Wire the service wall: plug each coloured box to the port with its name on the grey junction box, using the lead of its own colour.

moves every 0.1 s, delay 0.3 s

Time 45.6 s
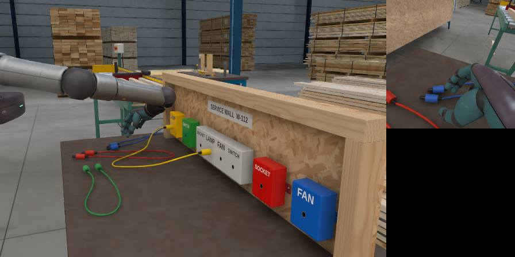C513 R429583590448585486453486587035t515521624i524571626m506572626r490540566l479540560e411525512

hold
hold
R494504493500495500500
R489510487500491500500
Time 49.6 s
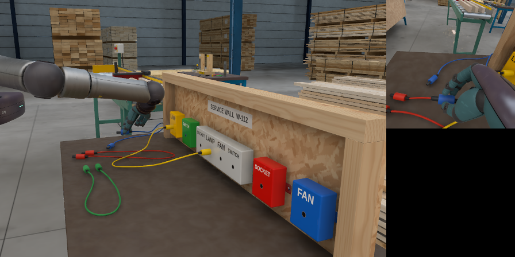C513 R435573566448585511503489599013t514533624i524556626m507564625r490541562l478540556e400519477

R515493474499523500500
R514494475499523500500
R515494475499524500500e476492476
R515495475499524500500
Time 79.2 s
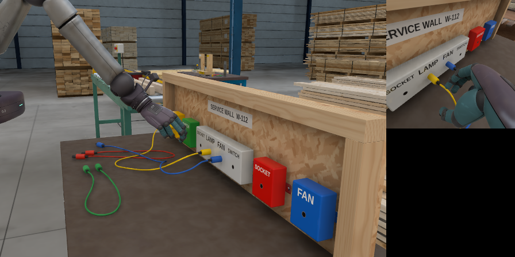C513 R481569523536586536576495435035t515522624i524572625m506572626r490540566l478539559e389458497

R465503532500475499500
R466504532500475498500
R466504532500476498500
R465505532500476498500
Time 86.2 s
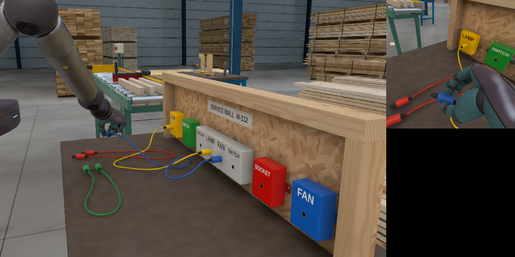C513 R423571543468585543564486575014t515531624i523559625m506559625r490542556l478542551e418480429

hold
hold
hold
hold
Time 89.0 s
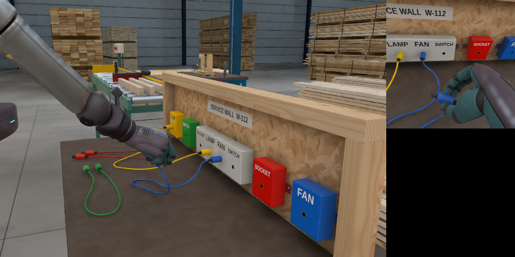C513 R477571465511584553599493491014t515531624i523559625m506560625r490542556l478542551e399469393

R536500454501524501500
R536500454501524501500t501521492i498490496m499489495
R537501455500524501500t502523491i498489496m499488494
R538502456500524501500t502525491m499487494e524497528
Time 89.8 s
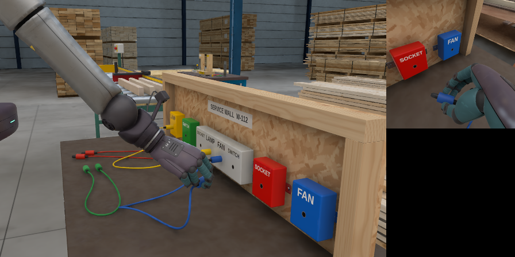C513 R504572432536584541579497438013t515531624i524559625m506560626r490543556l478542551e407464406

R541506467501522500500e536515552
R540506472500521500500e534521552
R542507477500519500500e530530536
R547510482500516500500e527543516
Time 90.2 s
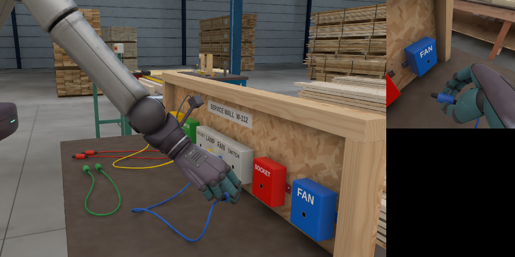C513 R519574417545584531558499418013t515532624i524559625m506560626r490543556l478542551e418465419

R547514488501512500500
R541516495
R529513499
R515507501
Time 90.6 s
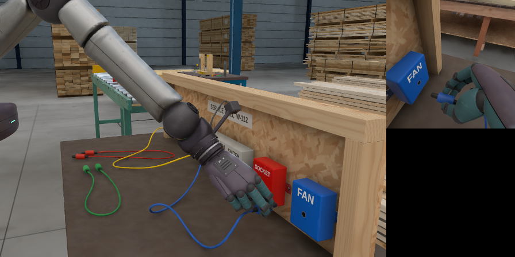C513 R535576409551584521539499408013t515532624i524559625m506560626r490543556l478542551e429474432

Rt503522492i498490497m499488495
R500500500500501500500t502517495i498493498m500491496
R499499500
Ri498492497
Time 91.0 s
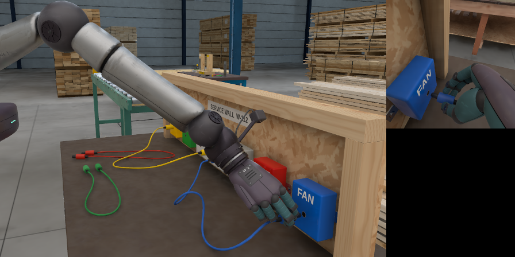C513 R544581408551584519535500406013t515532624i524559625m506560626r490543556l478542551e433488429

hold
hold
R500498501t503521492i499491496m499489495
R501497501
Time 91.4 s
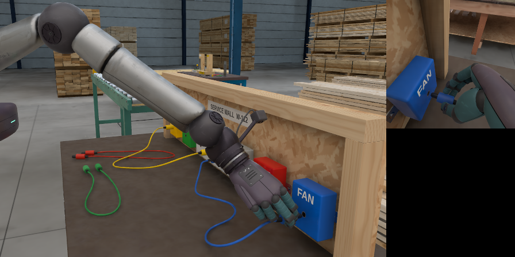C513 R545581408551584519534500406014t515531624i523559625m507560626r490543556l478542551e433489429

R504498502
R506499503
R507499504
R507499504500501500500
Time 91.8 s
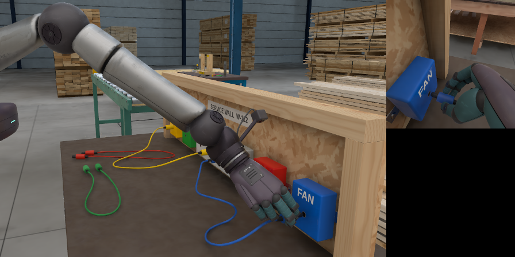C513 R545580409551584519534500406013t516531624i524559625m507560626r490543556l478542551e433489429

R507499505500502499500
R508499508500503499500t503522492i498490497m499488495
R509499510500503499500t504526490i497489496m499487493
R508499511500503500500t505528489i497488496m499485493
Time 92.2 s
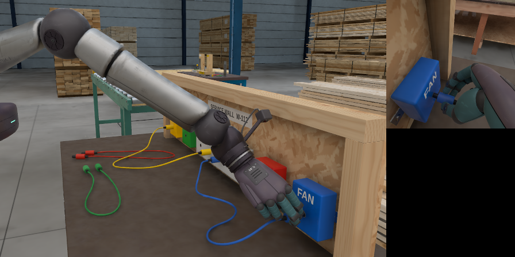C513 R547580409551584519534500406013t515531624i524559625m506560626r490543556l478542551e434492429

R508499510t505529487i497487495m499484492
R509499511500501499500t506529488i498487495
R510500511
R510500511t506528488i498486494
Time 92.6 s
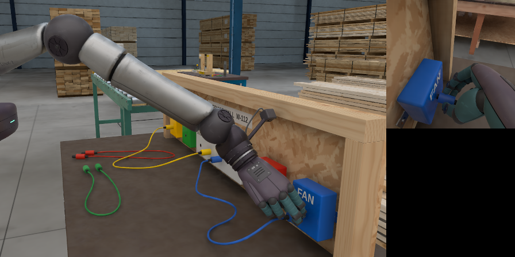C513 R549580410552584516530500405013t513532624i523558625m506560625r490543556l478542551e435494431

hold
hold
hold
R501500504
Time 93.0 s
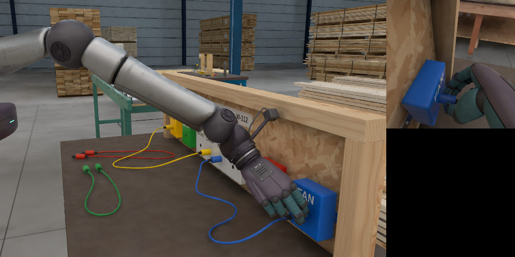C513 R551580411552584515528499404012t511533623i523558625m505561626r490543556l478542551e436497432

R497499498500500500500
R496499498
R497499499
hold
hold
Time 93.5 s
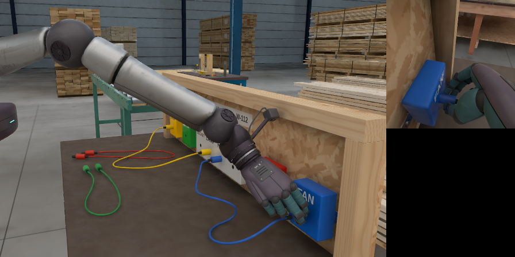C513 R551580411552584515529499404012t512533623i522558625m505561626r490543556l478542551e436496432

R500499501t502515496i499493498m500491497
R501499501t499500500i499500500m500499500
Rt500498500i500502500m500502500
R500500501t501497500i500504500m500504500
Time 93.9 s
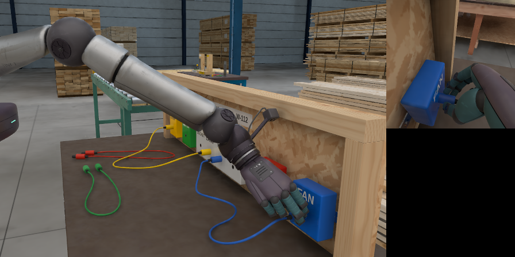C513 R550580411552584515529499404012t512533623i523558625m505561626r490543556l478542551e436495432

Rt502491500i501511500m500511499r500499502l500499501
R498498501t503490500i501511500r500500504l500500503
R490489502t502494500m501506499r500499504l500499504
R480480506500499500500m501501500r500497504l501497504
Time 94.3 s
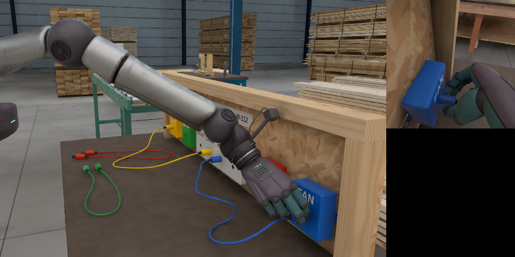C513 R551580411552584515529499404019t512529624i523562625m505565626r490543556l478542551e436496432

R467475516500495500500t501501501i500501501r500497504l501498505
R458476527500491500500r500498504e483438516
R454481533499485500500r500500502e481441521
R456486534499480500500r500500502l500500502e481450520
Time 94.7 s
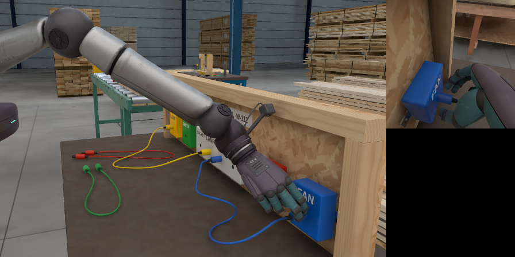C513 R547576412552584515529499404036t514521624i523571625m506572625r490540561l478539556e435491432

R458491533499477500500e480462505
R460495533500477501500r500501502e478471483
R461497534500476501500e477480464
R463497534500476500500
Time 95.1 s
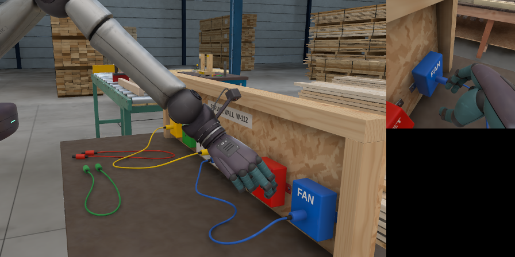C513 R533570423549584523546497411035t515522625i523572626m506572626r490539565l478539559e428471438

R465496536499475499500
R465497536499475499500
R466497537499475499500
R466498537500476499500
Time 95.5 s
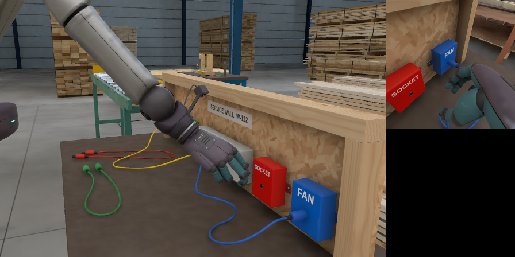C513 R519569435540584535569498427035t515522625i523572626m506572626r490540566l478539560e421462429

R466498537500476499500
R466499537500476499500
R466500537500475499500
R467501537500475499500
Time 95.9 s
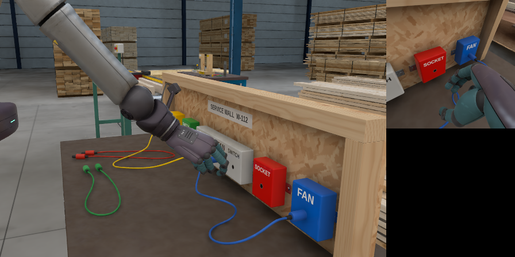C513 R507569448530585544586496450035t515522625i523572626m506572626r490540566l478539560e413462416

R467501537500476499500
R467501537500476499500
R467502538500476499500
R468502536500477499500
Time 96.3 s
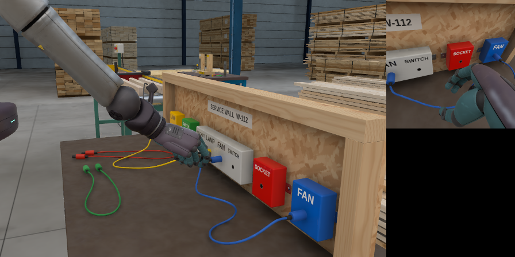C513 R495569461517585550597495477035t515522625i523572626m506572626r490540566l478539560e408465405

R477502525501484499500
hold
hold
R499499500
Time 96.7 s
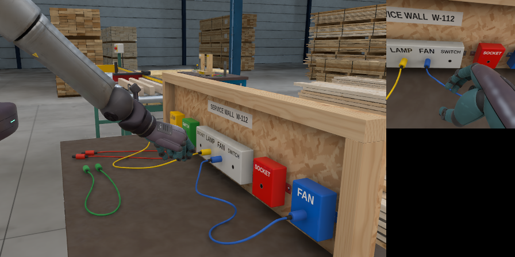C513 R483570475502585553600493506035t515522625i523572626m506572626r490540566l478539560e406471398

R500499500500500500500
R498499502500499500500
R489501513500492500500
R478502526500484499500
R470503535500478499500
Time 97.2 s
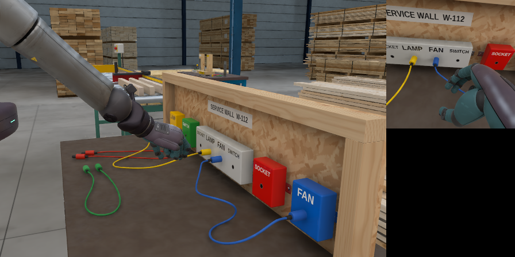C513 R482570476501584554599493508035t515522625i523572626m506572626r490540566l478539560e406472397

R467503539500477499500
R466503539500476499500
R466503540500476499500
R467504539500476499500
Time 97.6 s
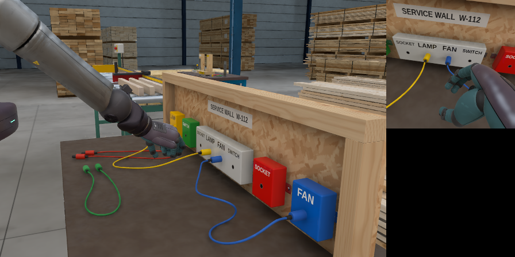C513 R475571484492585553596493526035t515522625i523572626m506572626r490540566l478539560e407476396

R467504539501476499500
R467505539501476499500
R467504539501476499500
R467505540501476499500
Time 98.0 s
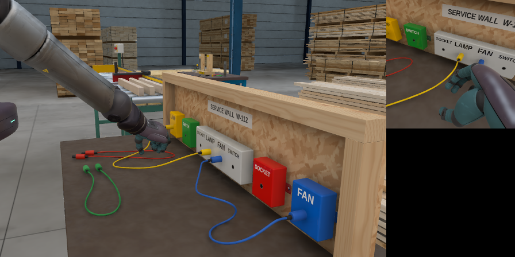C513 R464572496480585549587492549035t515522625i523572626m506572626r490540566l478539560e410480397

R467505540501476499500
R467505540501476499500
R467505540501476499500
R466506540501476499500
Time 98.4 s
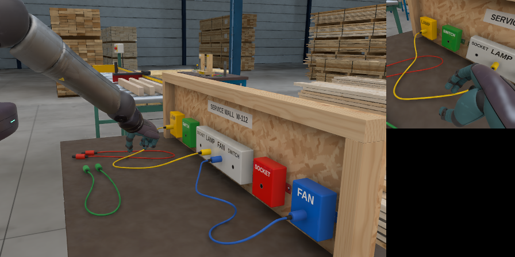C513 R453574509468585542569490572035t515522625i523572626m506572626r490540566l478539560e417487401

R466506540501477499500
R466506539501477499500
R466506539501476499500
R466506539501476500500
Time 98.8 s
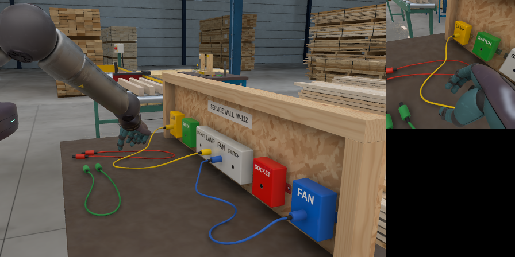C513 R440576524457585531542489590035t515522625i523572626m506572626r490540566l478539560e427494412

R466507540501476500500
R466507539501476500500
R465507540501477500500
R463508541501478500500
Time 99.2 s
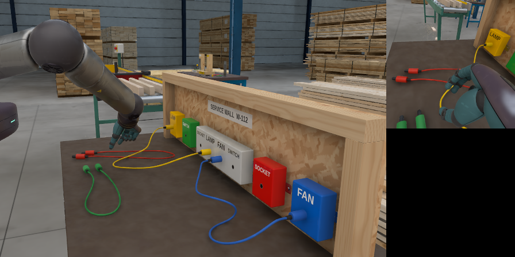C513 R430578536451585520519488597035t515522625i523572626m506572626r490540566l478539560e433498423

R462509542501480499500
R464509538501486499500
R470507531501492500500
R480505519
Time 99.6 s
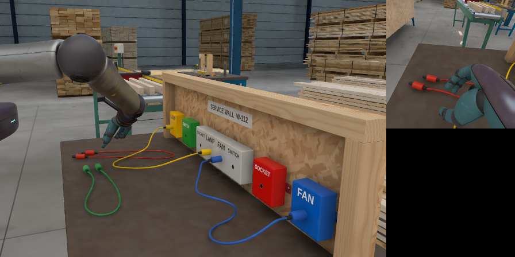C513 R418581549447585507491487599035t515522625i523572626m506572626r490540566l478539560e439505440

R490502508500499500500
hold
hold
hold
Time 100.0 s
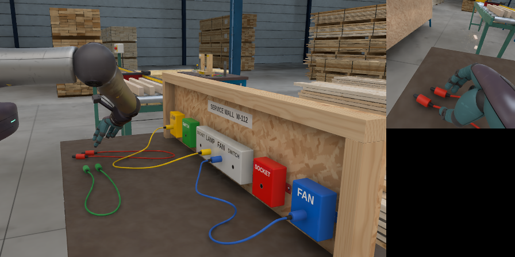C513 R407584561447585500478486597035t515522625i523572626m506572626r490540566l478539560e440508456

R487505496501505500500
R476511492501510500500
R468518489500514500500
R470522490500515500500
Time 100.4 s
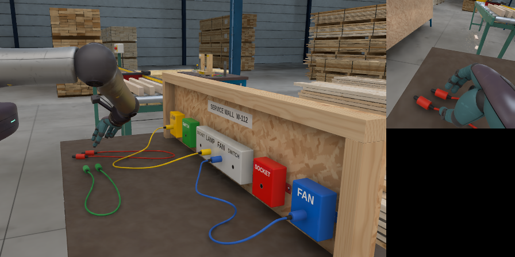C513 R406584561447585500478486597035t515522625i523572626m506572626r490540566l478539560e440508456

R477524493500511500500
R484522495t500506500i500494500m500494500
R492517497
R496512498t500506500i500494500m500494500
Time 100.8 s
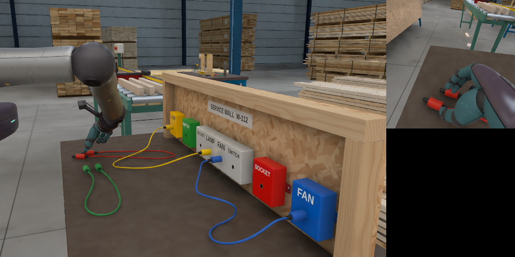C513 R398589559447585507491486599035t515522625i523572626m506572626r490540566l478539560e440508453

Rt500505500i500493500m500494500
Rt500505500i500494500m500495500
Rt500505499i500493499m500495500
Rt499501500i500497500m500499500
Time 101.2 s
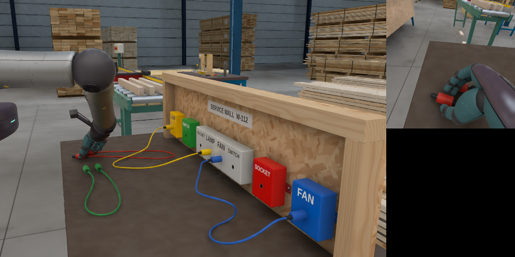C513 R394596558448585510496486599023t515528625i523566626m506565625r490540566l478539560e440511452

Rt500510497i499495498m500496498r500500498l501500499
Rt501520493i498491496m499492496r500500497l501500497
Rt502527490i498487495m499488495r500500497
Rt502525490r500500497l501500497
